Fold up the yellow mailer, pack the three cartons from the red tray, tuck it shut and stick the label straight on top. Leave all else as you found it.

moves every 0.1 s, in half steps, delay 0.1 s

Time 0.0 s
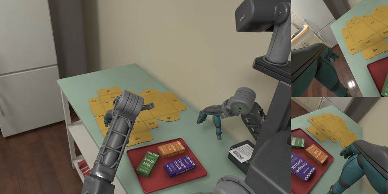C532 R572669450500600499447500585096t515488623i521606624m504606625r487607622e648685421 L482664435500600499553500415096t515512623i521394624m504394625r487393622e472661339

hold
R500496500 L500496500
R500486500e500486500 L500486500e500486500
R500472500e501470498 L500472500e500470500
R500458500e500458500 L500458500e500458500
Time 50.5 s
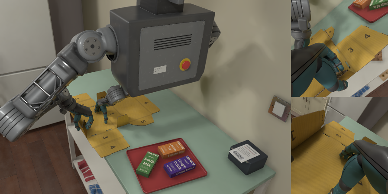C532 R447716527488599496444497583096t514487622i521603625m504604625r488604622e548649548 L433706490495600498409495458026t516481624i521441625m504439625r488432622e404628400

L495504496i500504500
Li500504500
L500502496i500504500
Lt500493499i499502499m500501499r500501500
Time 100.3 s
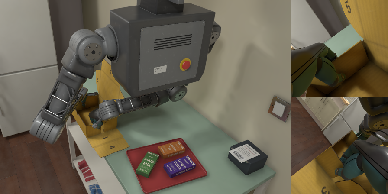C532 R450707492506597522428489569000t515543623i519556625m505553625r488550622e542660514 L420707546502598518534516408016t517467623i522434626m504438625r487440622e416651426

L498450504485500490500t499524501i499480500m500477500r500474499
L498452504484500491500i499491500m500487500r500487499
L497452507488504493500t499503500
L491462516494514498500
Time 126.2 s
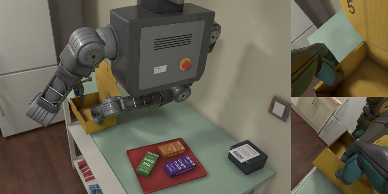C532 R449705498494597524435478573011t513539621i518566625m503564625r487562622e547661515 L418707552512599490525487404002t515461623i516441623m502445624r488446621e409648443

R505498493
hold
R505500493
hold
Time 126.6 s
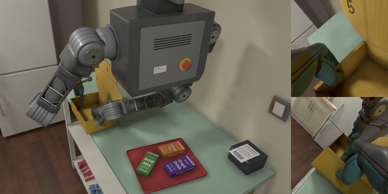C532 R449705498493596527436475573011t513539621i518566625m503564625r488561622e547661514 L418707552512599490525487404002t515461623i516441623m502445624r488446621e409648443

hold
R502502501496492500500t503516493i502485495m500494497r500497499
R501504509489486500500t499500500i500499500m500499500r500499500
R499508513487490495500t500498500i499502500m500502500r500503500
R495514511487500490500t499497500i499504500m500505500r500506500e494498510
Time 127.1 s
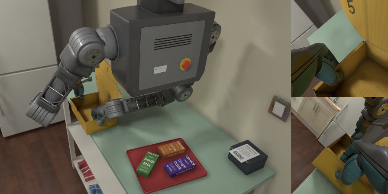C532 R448706499493598519431481570016t513535621i518567625m503565625r488562622e550661517 L418707552512599490525488404003t515461623i516441623m502445624r488446621e409648443

R494522510486504488500t500492501i500507500m500508500r500511500
R495526511484506485500t501489502i501506500m501505500
R497526507483504482500t502488503i502505500m501503501
R498520504484502485500t501494502i503501500m501496500r500494500
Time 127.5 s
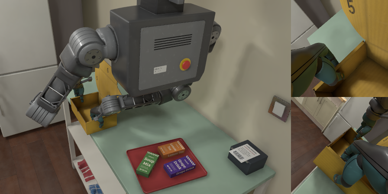C532 R448710500504600509432497573035t515523624i519575625m504571625r488571622e547661517 L418707552512599490525487404003t515461623i516441623m502445624r488446621e409649443

R500512500t501506500i502495500m500498500r500496500
R503506497t503527492i501485497m500494498
R504502495502500501500t505541482i500477493m500491496
R504500495505500504500t504536483i500478493m500491496
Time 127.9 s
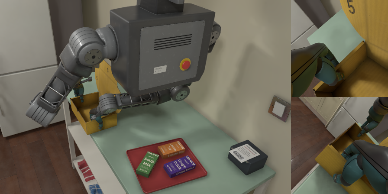C532 R448711500506600507432499574020t516533622i521570625m504567624r488567622e546661516 L418707552512599490525488404002t515461623i516441623m502445624r488446621e409649443

R502500496508500507500i500479493m500492497
R503500497508500507500t504533484i499478492m501491497
R503498497508498507500t505534483i499475491m501489497r500497499
R503498497508498507500m501489497r500496499
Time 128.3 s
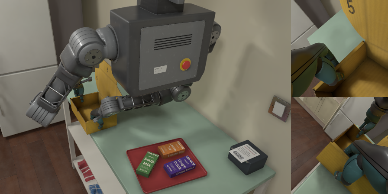C532 R449712499501599511432493573011t515539621i521566624m505563623r488567622e548661516 L418707552512599490525488404002t515460623i516441623m502445624r488446621e409649443

R503498497508498507500t505531484i499477492m500490497r500496500
R501496498508498507500t505529485i499480493m500492498r500496500
Ri499479492r500497500
Rt506529484i499478491m500490496r500496500
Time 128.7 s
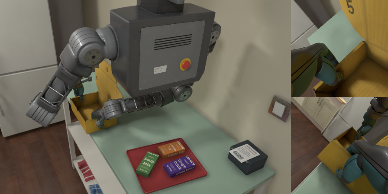C532 R449711498497599516432487572003t515543621i522562624m505560623r488562621e549661516 L417707552512599490525488404002t515460623i516441623m502445624r488446621e409649444

Rt506530483i498476489m500488495r500497500
hold
hold
hold
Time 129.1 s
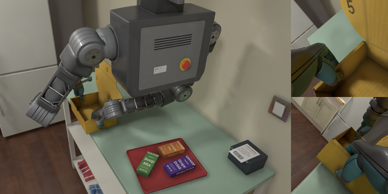C532 R449711499497599516432486572003t518541621i528561624m504557623r488559621e549661516 L417707552512599490525487404002t515460623i516441623m502445624r488446621e408649443

R496500498494498498500 L502512494
R496500498489498495500 L503504497t504470485i503517493m502509496
R496500500486498492500 L503502499t501489496i502505498m501503498
R497500501486498492500t501533482i492476489m501492496r500499500 Lt500501500i500499500m500499500r500499500
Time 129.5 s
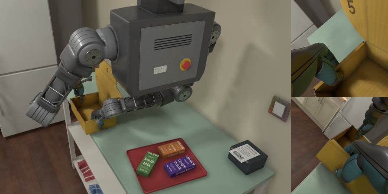C532 R449712499501599510432493573003t519541622i528561624m504557623r488559621e549661516 L418707552512599489525487404004t515461623i517441624m503444624r488446621e408649444

R497500501486500492500 Lt500503500i499497500m499497500r500496500
R499500502486500492500 L503500499t500505500i499496500m499496500r500494500
R498502504t504532481i501478490m500490495e496496509 L501480498t501520500i500481501m499481500r500480500
L500458500t501531501i500464500m500467500r499474501
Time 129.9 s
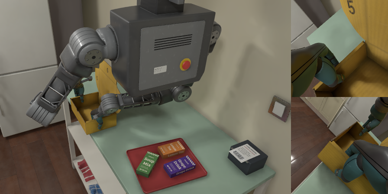C532 R449712499506600501431503573003t517541622i521561624m504557623r488558621e548661517 L418704552512599489525486404027t515473624i516428625m501432624r487434622e408648444

L498440499502506501500t500533501i503465501m501472501r499468500
R500500500 L501440498503512499500i504482500m502479500r500478500
R507500505t501533480i495477489m501492496 L502456494504524500500i504499500m502492500r501487499
R514500514 L504476495504532500500t500503500
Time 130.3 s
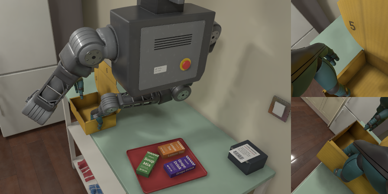C532 R449712499506600502432503573003t519541622i525560624m504557623r488558621e548661517 L418694551511599490516488402080t515500624i520403625m503407625r487407622e404645443

R523500524 L507488494505536498500
R526500532 L507492494505536498500r500499500
R525500529m500490495r500494498 L505492493507536499500
R517500522 L505492493507536499500
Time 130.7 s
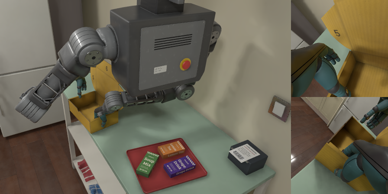C532 R455712505506600502431503573003t517541622i524559624m505559623r487558622e554661521 L419692550509599491487493401080t515501625i521406625m504406625r488405622e400641442

R509502510 L506492491507538499500
R503500503 L506492491505538498500
Rt502533481r501496498 L505492493504536500500
L505492493504536500500
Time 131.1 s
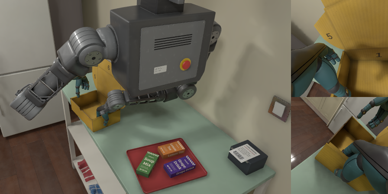C532 R455712506506600502431503573003t517541622i524559624m505558623r487557622e555661522 L420691549508599493464496407080t515501625i521406625m504406625r488405622e397638442

L507492492507536499500
Rr501494497 L505492493507536499500
L505492493505536498500
L505492493504538500500
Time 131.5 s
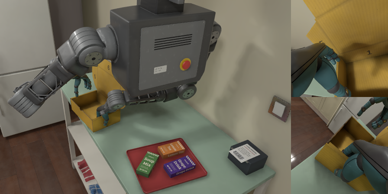C532 R455712506506600502431503573003t517541622i524559624m505558623r488557621e555661522 L421689547507600495441500419080t515501625i521406625m504406625r488405622e395637443

L506492491504538500500
L506494491505534498500
L504496495504520500500
L500498500502508501500
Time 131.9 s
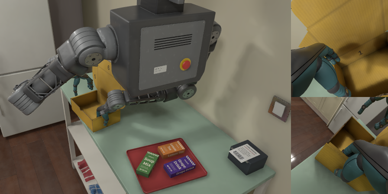C532 R455712506506600501431503573003t517541622i524559624m505558623r488557621e555661522 L423687546507600497424504435080t515501625i521406625m504406625r488405622e395636445

hold
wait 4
R499502502
hold
R499500502500502500500
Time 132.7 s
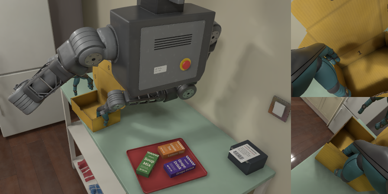C532 R455712506506600501431503573003t517541622i524559624m505558623r488557621e555661522 L422687546507600497424503435080t515501625i521406625m504406625r488405622e395636445

Rt501533481i496477489r501494497
hold
B496499500
Ri500480491 B484499500
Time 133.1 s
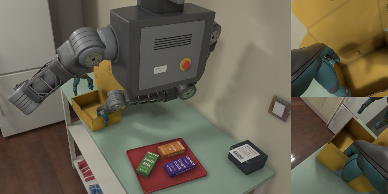C532 R455712506506600501432503573003t516541622i519559624m504558623r488557620e555661522 L422687546507600497424503435080t515501625i521406625m504406625r488405622e395636445

B468499500
B454498500
B445498500
Rm501490496r500497499 B443498500
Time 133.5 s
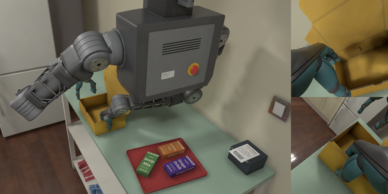C532 R466712489506600501432503573003t516541622i517560624m504558623r488555620e564661507 L433687529507600497424503435080t515501625i521406625m504406625r488405622e404636431

B448498500
L499500502 B460498500
B475499500
hold
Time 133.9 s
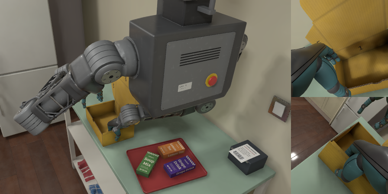C532 R474712476506600501432503573003t516541622i517560624m505557623r488554620e573661492 L441688516507600497424503435080t515501625i521406625m504406625r488405622e413636416

hold
Rt501532482
hold
hold
